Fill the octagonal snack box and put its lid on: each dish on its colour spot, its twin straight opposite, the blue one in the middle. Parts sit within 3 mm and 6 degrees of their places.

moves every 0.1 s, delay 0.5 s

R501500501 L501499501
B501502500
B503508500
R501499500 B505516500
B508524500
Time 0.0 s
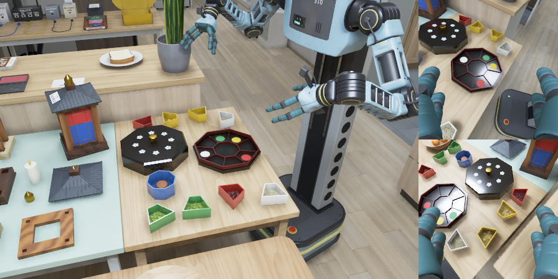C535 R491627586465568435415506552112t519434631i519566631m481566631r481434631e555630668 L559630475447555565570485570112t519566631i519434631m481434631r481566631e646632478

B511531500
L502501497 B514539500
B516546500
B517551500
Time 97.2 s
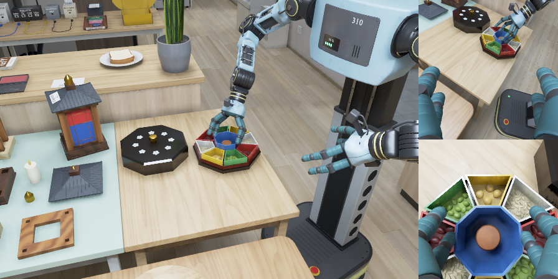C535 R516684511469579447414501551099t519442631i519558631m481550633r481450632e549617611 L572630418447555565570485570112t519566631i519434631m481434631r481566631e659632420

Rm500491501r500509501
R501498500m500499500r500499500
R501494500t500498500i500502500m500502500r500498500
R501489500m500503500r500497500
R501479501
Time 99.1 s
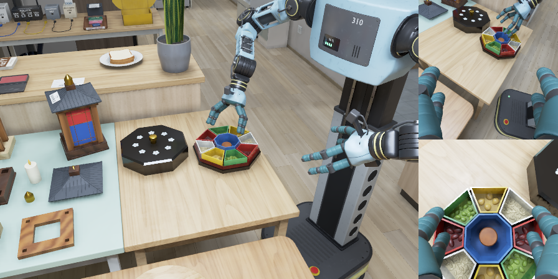C535 R516672511469579447414501551105t519439631i519560631m481560631r481440631e546611614 L572630418447555565570485570112t519566631i519434631m481434631r481566631e659632420

R436494500501514499500t500512500i500489500m500489500r500511500
R430497500501516499500t500512500i500488500m500488500r500512500
R428498500501517499500t500510500i500488500m500489500r500512500
R428499500501517499500t500505500i500490500m500495500r500505500
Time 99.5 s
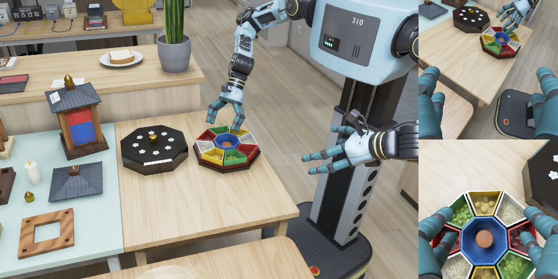C535 R510669511467579448416501554079t519453631i519548631m481548631r481452631e544611613 L572630418447555565570485570112t519566631i519434631m481434631r481566631e659632420

R428499500501517499500t500503500i500495500m500495500r500505500
R427500500502517500500t500503499i500496499m500495499r500505499
R428500500502517500500t500510498i500487497m500484497r500516497e480509455
R434503499501515500500t500503500i500494499m500495499r500505499
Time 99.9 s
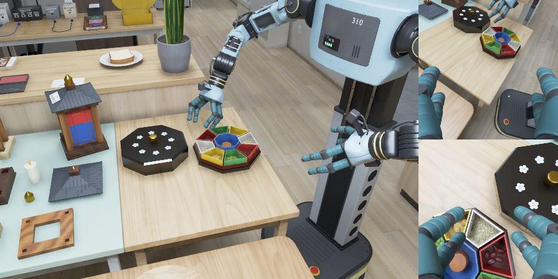C535 R488667511460580455426501567051t519468631i519535631m481535631r481465631e540615606 L571630418447555565570485570112t519566631i519434631m481434631r481566631e659632420

R442506500501514500500t500498501i500501501m500501501r500498501
R458510500501510500500i500506501m500506501r500494501
R474512501501507500500i500505501
R488509501r500498500
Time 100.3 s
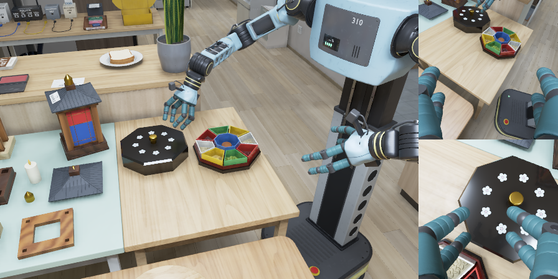C535 R464668511454582465440501580038t519473630i519528631m481528631r481473631e535620593 L572630418447555565570485570112t519566631i519434631m481434631r481566631e659632420

hold
hold
R501500501500500501500
hold
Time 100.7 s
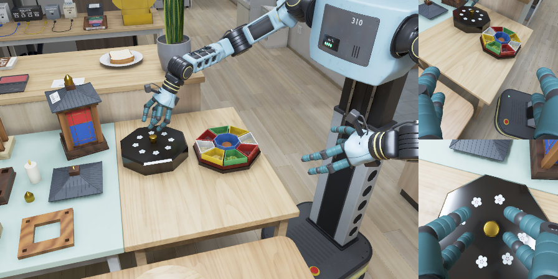C535 R448670511451582471450501587040t519471631i519528631m481528631r481472631e530621581 L571630418447555565570485570112t519566631i519434631m481434631r481566631e659632420

hold
R501507500
R501515500
R501525499500500501500
R501530499
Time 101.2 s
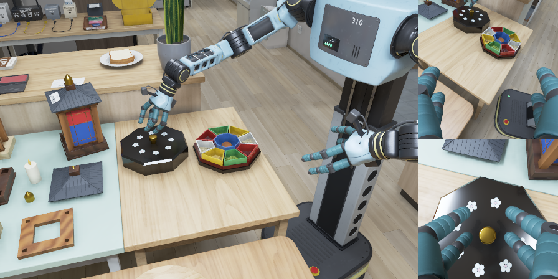C535 R447672511450582472451500587041t519471631i519529631m481529631r481471631e530621580 L572630418447555565570485570112t519566631i519434631m481434631r481566631e659632420

R501528499
R501522500
R501513500
R501507501
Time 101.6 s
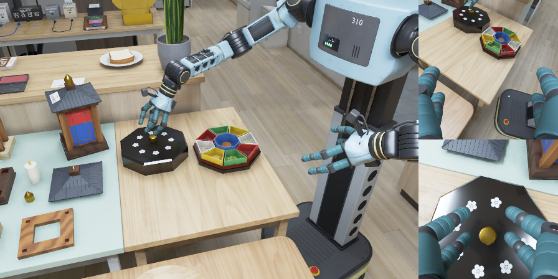C535 R447675511450582472451500587041t519471631i519529631m481529631r481471631e531623579 L572630418447555565570485570112t519566631i519434631m481434631r481566631e659632420

hold
R501500501
hold
hold
